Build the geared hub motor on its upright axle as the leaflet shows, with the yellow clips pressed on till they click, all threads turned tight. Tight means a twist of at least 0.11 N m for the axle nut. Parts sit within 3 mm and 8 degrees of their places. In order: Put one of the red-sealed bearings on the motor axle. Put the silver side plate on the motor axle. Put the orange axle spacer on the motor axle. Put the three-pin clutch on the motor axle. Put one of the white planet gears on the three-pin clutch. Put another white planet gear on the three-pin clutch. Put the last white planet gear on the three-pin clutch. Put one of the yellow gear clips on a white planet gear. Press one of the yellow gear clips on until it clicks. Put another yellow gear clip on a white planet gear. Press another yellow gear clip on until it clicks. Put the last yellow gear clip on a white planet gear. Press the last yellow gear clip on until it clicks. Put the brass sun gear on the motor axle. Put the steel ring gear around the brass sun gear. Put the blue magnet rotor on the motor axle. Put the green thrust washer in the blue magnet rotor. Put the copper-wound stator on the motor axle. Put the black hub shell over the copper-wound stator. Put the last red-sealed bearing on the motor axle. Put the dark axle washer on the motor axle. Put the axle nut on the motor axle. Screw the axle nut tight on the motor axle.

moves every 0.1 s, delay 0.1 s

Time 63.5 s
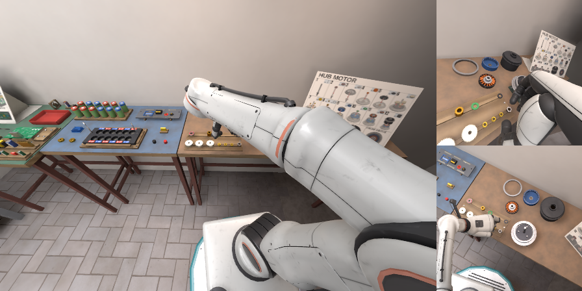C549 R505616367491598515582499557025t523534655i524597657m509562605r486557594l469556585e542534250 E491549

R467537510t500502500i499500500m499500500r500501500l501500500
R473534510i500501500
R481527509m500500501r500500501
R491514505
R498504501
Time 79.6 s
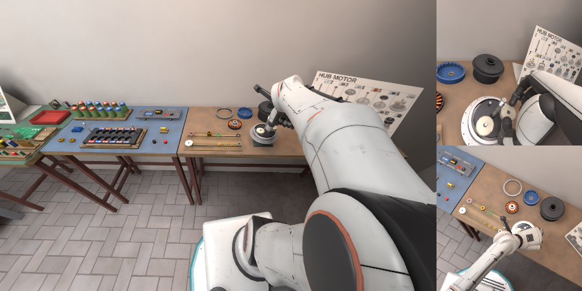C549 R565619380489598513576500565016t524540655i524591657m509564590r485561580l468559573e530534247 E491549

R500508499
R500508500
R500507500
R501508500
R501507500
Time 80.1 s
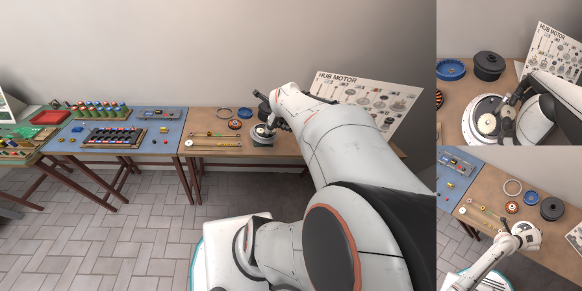C549 R564624380489598513576500565017t524540655i524591657m509564590r485561580l468559573e530534248 E491549

hold
hold
hold
Rt500502499i500498499
Rt500499500i500499500
Ri500501500
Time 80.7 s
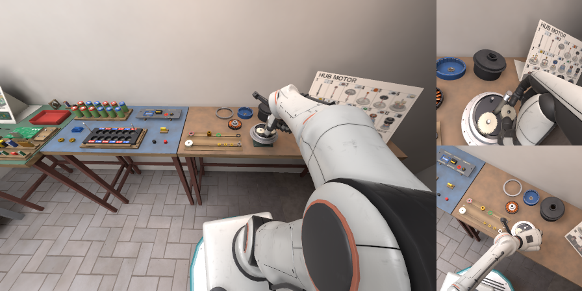C549 R565625380489598514576500565017t524540655i524591657m509564590r485561580l468559573e530534249 E491549

Rt500498500i500502500
Rt500497500i500503500
Rt499496500i499506500m500499506r501497504l500500503
Rt499498500m500499508r500497509l500499505
Rt500499500m500500509r500498508l501497508
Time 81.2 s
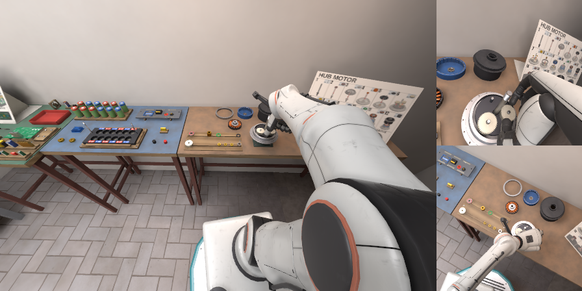C549 R565625380489598514576500565023t524536655i524596657m509563594r486558582l468559574e530534249 E491549

Rm500499508l501498505
Rm500499506r500500503
R500492500t500501500m500499504r500500503l501500502
R500479500500499500500r500500503l501500502
R498466500500496500500r500500503l501500502
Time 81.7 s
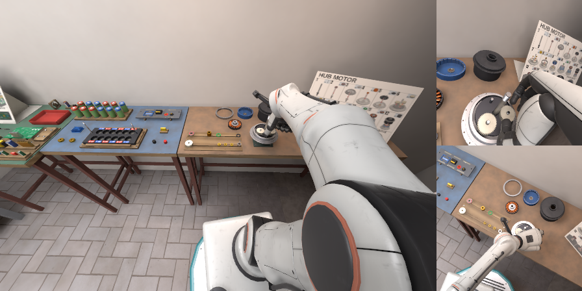C549 R565623380489598514576500565023t524536655i524598657m509562605r486557591l469556582e530534248 E491549

R495458500500491500500l501500502
R489457500500488500500r500500502
R481460499500488500500l500499501
R472468498499487500500
R464475497500486501500
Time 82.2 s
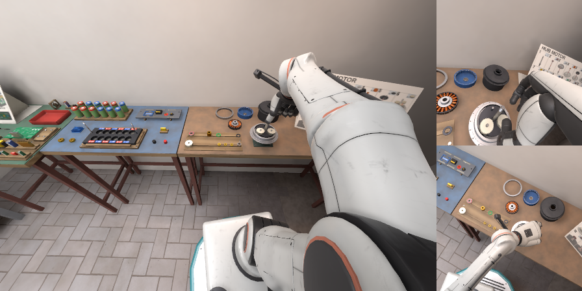C549 R558602379487599512563499577022t524536655i524598657m509562605r486557594l470556584e529535242 E491549

R458485497500486501500
R452492497500485501500
R448500496499483501500
R449507496499483501500
R450511496500483502500
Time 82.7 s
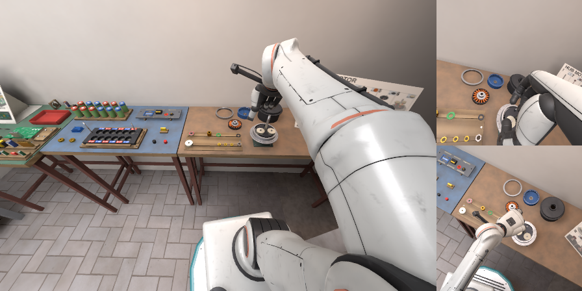C549 R533597377486599507539499592022t524536655i524598657m509562605r486557594l469555584e533536237 E491549

R449514496500482502500
R451517496500483502500
R450520497500483502500
R452522497500483502500
R452524497500482502500
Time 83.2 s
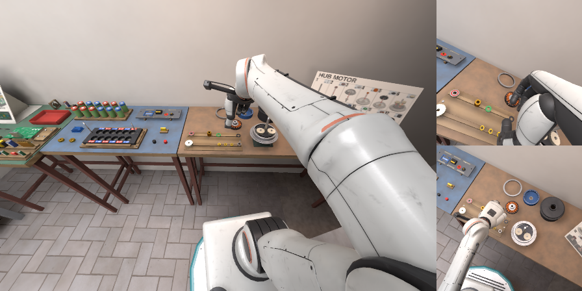C549 R506605375484599501508500600022t524536655i524598657m509562605r486557594l469555584e538536238 E491549

R452526497500482502500
R453527497500483502500
R456527497500485502500
R456529497500485502500
R457531497500485502500
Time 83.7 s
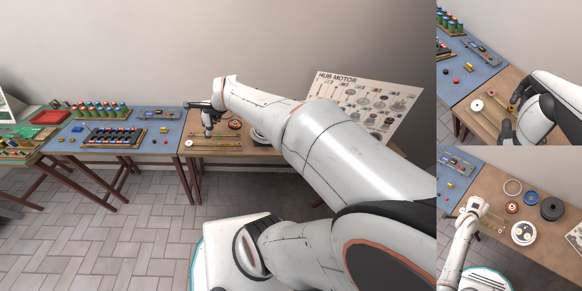C549 R481619373485599495476501597022t524536655i524598657m509562605r486557594l469555584e539534249 E491549

R458533498500485502500
R465533499500487502500
R476530500501491502500
R487521500501494502500
R495510500
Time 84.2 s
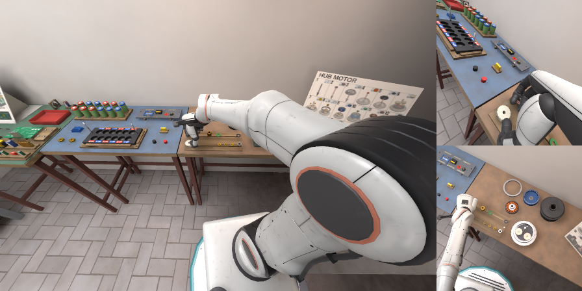C549 R462635372486599492453501589022t524536655i524598657m509562605r486557594l469555584e534532264 E491549

hold
hold
hold
R500504502
R499507503
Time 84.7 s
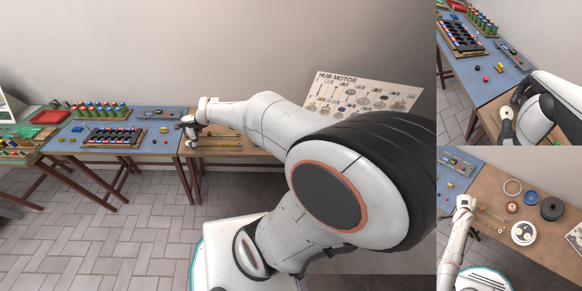C549 R462637372485599492453500588022t524536655i524598657m509562605r486557594l469555584e533532265 E491549

R499509502
R500507500
R501504500
R501501500
hold
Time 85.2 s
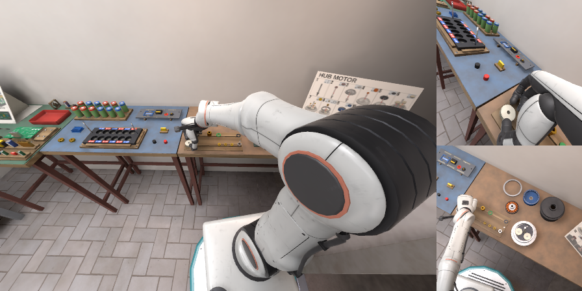C549 R461641373485598492453500588022t524536655i524598657m509562605r486557594l469555584e532532268 E491549

hold
Rt501505500i501495500
hold
Ri500495500
Rt500502500i500495500
Rt499498499i500498499
Rt500501499i501497498m500500498r500500497l501501498
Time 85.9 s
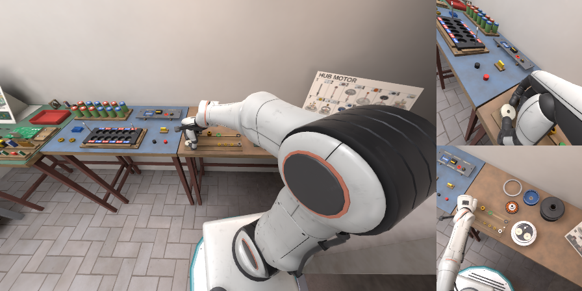C549 R461640373485598492453500588016t525540655i524593657m509562605r486557594l469555584e532532268 E491549

Rm500500496r500500496l501501497
Rt500504499i500496499m500500496r500500496l501501496
Rt500505499m500500496r500501496
Rm500500496r500501496l500501497
Rt501506498i501495499m500500496r500501496l500501497
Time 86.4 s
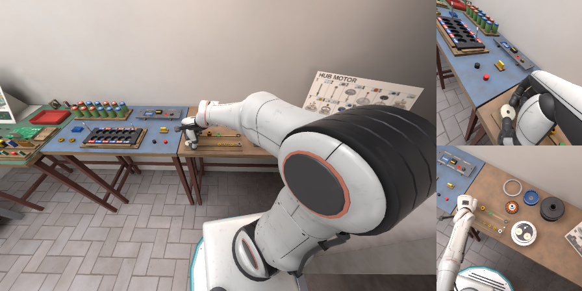C549 R461640373485598492453500588016t524539655i525591656m509562600r486558589l470557580e532532268 E491549

R503496500t501507498m500501496r500501497l500501497
R508489503500498500500i501493498m500501497r500501497
R518482507500494501500t501508497i501492497m500501497r500501497l500500498
R532478512500490501500
R541477515500488500500t501509497i501491497m500501497r499501497l500501498
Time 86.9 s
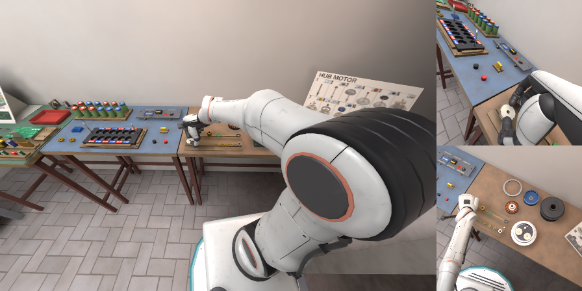C549 R465636375485598491449500586016t524540655i524591657m509563594r486559584l469558576e532532267 E491549

R546478516499486500500t501510496i502490496m500501497l500501498
R547481516499485500500m500500497r500501497l500501498
R548482516499484500500m500500498r500502498
R547483515499484500500
R548484514499484499500
